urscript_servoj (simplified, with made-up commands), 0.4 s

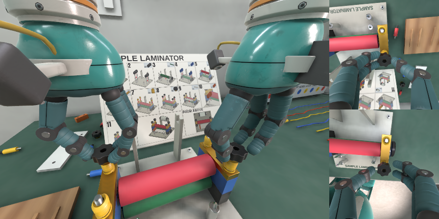R joints 136 45 -130 128 110 -40 149, 326 -108 144, 0 0 -100, 43 -90 0, 35, tips 0 -27 145, 12 25 146, -12 25 146. L joints 84 50 -69 128 -93 91 -165, 323 90 142, 1 1 -100, -18 98 1, 21, tips 0 22 145, 12 -16 146, -12 -16 146. Torso joints 480. Base. Head 0 26. Camera 200 0 267, 90 0 -44, 0 -100 0
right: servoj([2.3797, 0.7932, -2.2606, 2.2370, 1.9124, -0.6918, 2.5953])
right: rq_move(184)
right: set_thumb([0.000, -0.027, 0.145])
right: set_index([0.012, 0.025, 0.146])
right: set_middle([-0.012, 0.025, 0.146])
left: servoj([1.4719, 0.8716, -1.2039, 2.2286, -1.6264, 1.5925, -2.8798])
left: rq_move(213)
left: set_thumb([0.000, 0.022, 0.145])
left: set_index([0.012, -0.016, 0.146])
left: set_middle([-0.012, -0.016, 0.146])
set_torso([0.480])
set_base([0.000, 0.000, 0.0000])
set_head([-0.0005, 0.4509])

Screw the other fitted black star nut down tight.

right: servoj([2.2891, 0.8606, -2.1502, 2.2408, 1.8430, -0.8028, 1.8121])
right: rq_move(185)
right: set_index([0.012, 0.026, 0.146])
left: servoj([1.4753, 0.8725, -1.2026, 2.2325, -1.6208, 1.5969, -2.8751])
left: rq_move(187)
left: set_thumb([0.000, 0.029, 0.145])
left: set_index([0.012, -0.026, 0.147])
left: set_middle([-0.012, -0.026, 0.147])
set_base([0.000, 0.000, -0.0001])
set_head([-0.0019, 0.4509])
